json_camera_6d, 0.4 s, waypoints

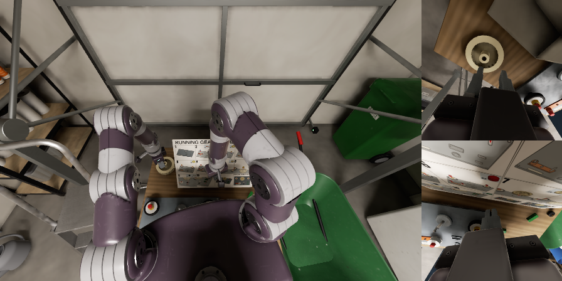R 25 182 803, 0 58 82, 93 -30 22, 2. L -276 123 887, -1 58 81, 45 73 -52, 38. Base. Camera 896, 0 -58 -82
{"right": {"position": [0.025, 0.182, 0.803], "rotation": [-0.372, -0.760, 0.533, 0.928, -0.303, 0.216], "gripper": 0.002}, "left": {"position": [-0.276, 0.123, 0.887], "rotation": [0.891, -0.366, 0.269, 0.454, 0.726, -0.516], "gripper": 0.038}, "base": [0.000, 0.000, 0.000]}

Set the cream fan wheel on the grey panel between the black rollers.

{"right": {"position": [0.025, 0.182, 0.803], "rotation": [-0.372, -0.758, 0.535, 0.928, -0.303, 0.216], "gripper": 0.006}, "left": {"position": [-0.274, 0.117, 0.922], "rotation": [0.872, -0.401, 0.281, 0.489, 0.712, -0.504], "gripper": 0.041}, "base": [0.000, 0.000, 0.000]}
